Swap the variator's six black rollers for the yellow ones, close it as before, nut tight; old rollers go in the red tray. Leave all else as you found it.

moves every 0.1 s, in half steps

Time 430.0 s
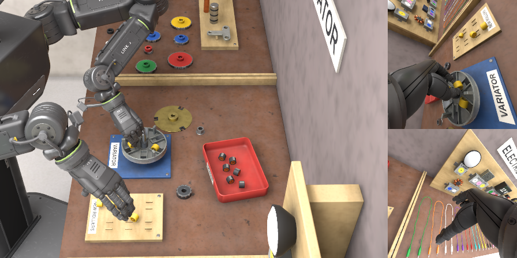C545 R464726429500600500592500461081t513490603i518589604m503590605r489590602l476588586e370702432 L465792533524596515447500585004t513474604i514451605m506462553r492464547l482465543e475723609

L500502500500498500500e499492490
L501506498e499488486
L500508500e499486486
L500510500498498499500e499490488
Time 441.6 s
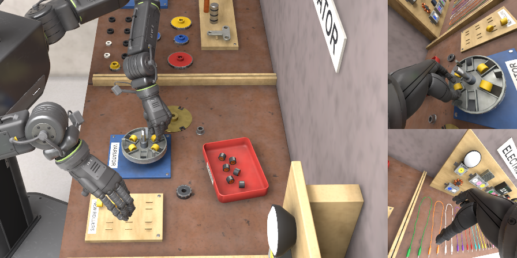C545 R464726429500600500592500461081t513490603i518589604m503590605r489590602l476588586e370702432 L480793541500600500447500585013t513479604i512444606m505462554r492466548l482466544e467724633

L496424495m500502506l500500503e487460502
L487408475m500501505r500500502l500500502e493444483
L473404449m500499503r500500502l500500501
L459422421500502500500m500500502l500500501
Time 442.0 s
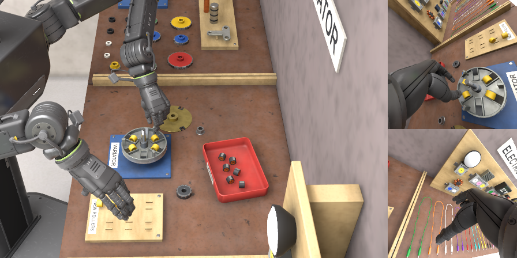C545 R464726429500600500592500461081t513490603i518589604m503590605r489590602l476588586e370702432 L478779538500600500447500585013t513478604i512443606m506463560r492466552l482467547e466716631

L448446399500504500500r500500502l500500501
L439476385r500500502l501500501e529460375
L436498379497504501500m500500501l501500501e527472362
L436516379497504501500e522486358
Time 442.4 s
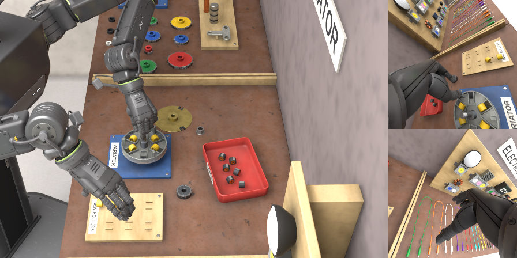C545 R464727429500600500592500461081t513490603i518589604m503590605r489590602l476588586e370702432 L470773520500600501448499586013t513478604i512443606m506464561r492466555l482467549e470709612

L438528380497506501500r500500501l500500501e516500356
L438540383
L440552388498504499500
L447564401498504499500l500501501
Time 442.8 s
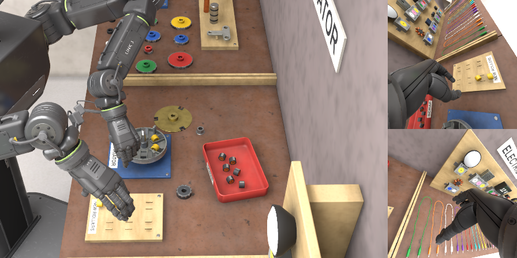C545 R464726429500600500592500461081t513490603i518589604m503590605r489590602l476588586e370702432 L460779501500600501451499587013t513478604i512443606m506463562r492466555l482467549e472710589

L457572420
L471572448e501550428
L486566476e502544458
L494550494
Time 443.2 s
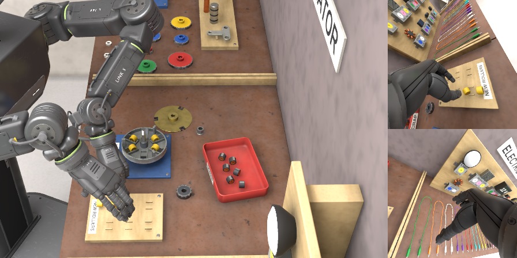C545 R464727428500600500592500461081t513490603i518589604m503590605r489590602l476588586e370702432 L454790490500600501452499587013t513478604i512443606m506463562r492466556l482468550e472717574

L497532501
L499516502
hold
hold
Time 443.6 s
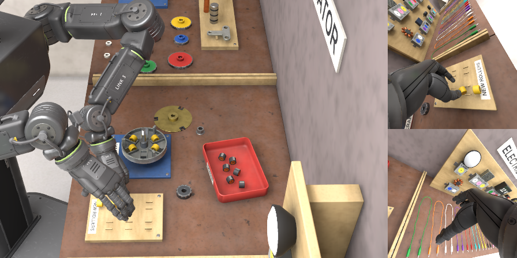C545 R464726429500600500592500461081t513490603i518589604m503590605r489590602l476588586e370702432 L454794490500600500452500588013t513478604i512443606m506463562r492466556l482468550e472720573

hold
hold
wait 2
L504512505
L506526506
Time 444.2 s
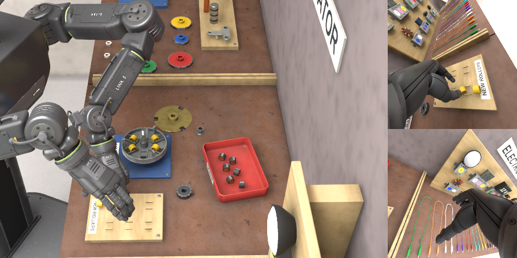C545 R464726429500600500592500461081t513490603i518589604m503590605r489590602l476588586e370702432 L455796490500600500452500588013t513478604i512443606m506463562r492466556l482468550e472720573

L508540507
L504542505
L502536505
L498526504
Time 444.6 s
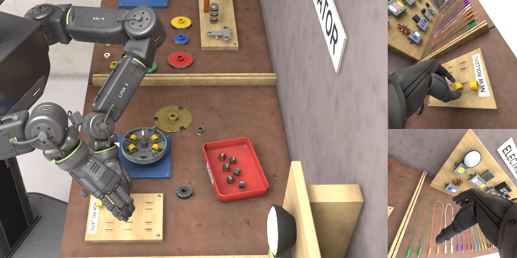C545 R464726429500600500592500461081t513490603i518589604m503590605r489590602l476588586e370702432 L455802490500600500452500587013t513478604i512443606m506463562r492466556l482468550e473725573

hold
hold
hold
hold
L499500502t500497500i501506499
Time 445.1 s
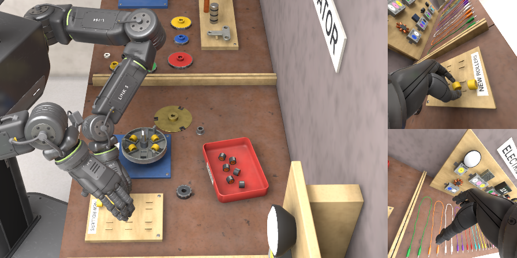C545 R464726429500600500592500461081t513490603i518589604m503590605r489590602l476588586e370702432 L455803490500600500452500588012t513478604i512443606m506463562r492466556l482468550e474727573

Lt500495500i501508499
hold
Lt500496500i500505500
L498500504t500499500i500501500
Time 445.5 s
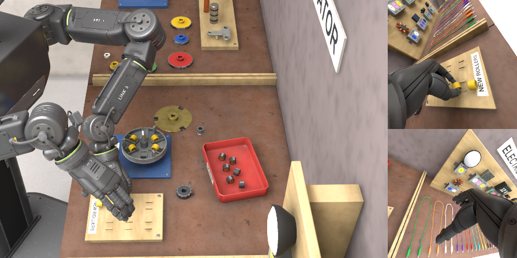C545 R464726429500600500592500461081t513490603i518589604m503590605r489590602l476588586e370702432 L455803490500600500452500588005t513474605i513449606m506463562r492466556l482468550e474727573

Lt500496499i501505499r500500499l501500499
Lt501492497i502509496m500500498r500500498l501500498
L500498504t501489496i502512495m500500497r500500497
L500482504t501490497l501500498e497484501
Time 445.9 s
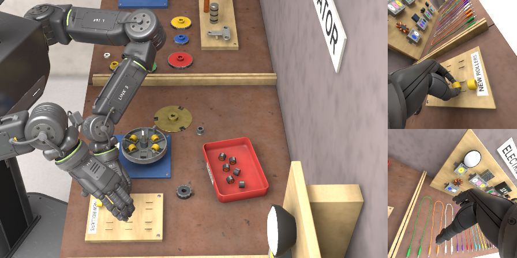C545 R464727429500600500592500461081t513490603i518589604m503590605r489590602l476588586e370702432 L455803490500600500452500588004t513473604i513450605m506463560r492466553l482467548e474727573

L500462504500498500500t501490497i502512496m500500497r500500498l501500498e495466504
L501436507500496500500r500500498
L503416515500492500500m500500497r500500498l500500498
L510406537500480500500t501489497r500500498l500500498
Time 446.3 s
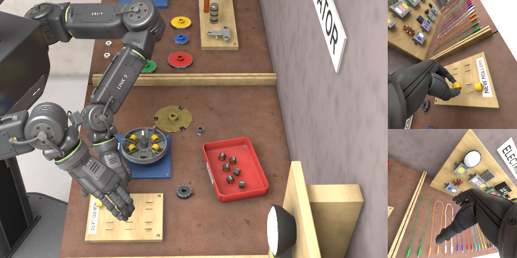C545 R464726429500600500592500461081t513490603i518589604m503590605r489590602l476588586e370702432 L456793491500600500449500586004t513473604i514450605m506463557r492467551l483467546e473720575

L515406560500468500500
L522416580500458500500m500500498r500500498l500499498e493440567
L525428589500452500500e492446569
L526442591500450500500e491454568
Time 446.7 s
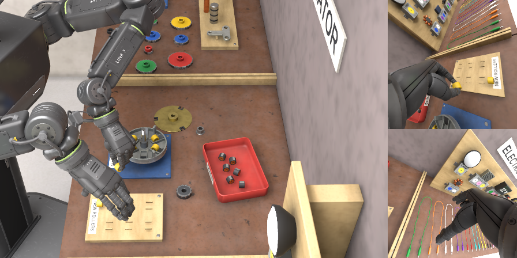C545 R464726429500600500592500461081t513490603i518589604m503590605r489590602l476588586e370702432 L459780503500600499431500572004t513473604i514450605m506463555r492467549l482467544e472711585

L526452591500448500500m500499498r500499499l500499499e488460564
L526460591502450501500e479448559
L525466593502450501500e467434553
L525472593502448501500e463432548
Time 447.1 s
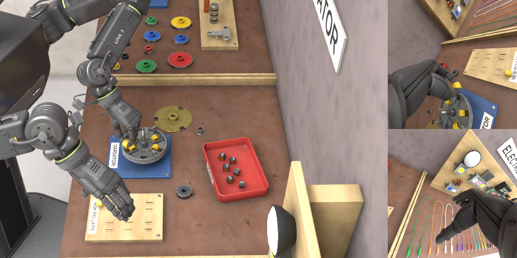C545 R464726429500600500592500461081t513490603i518589604m503590605r489590602l476588586e370702432 L464774518500600499414500550004t513473604i514450605m506462553r492466548l482466543e469703595

L525480593501448498500t502489497r499499499l500499499e460438544
L525488593501448498500e462448541
L527498592503448499500e469462540
L526512591502448501500e473468533
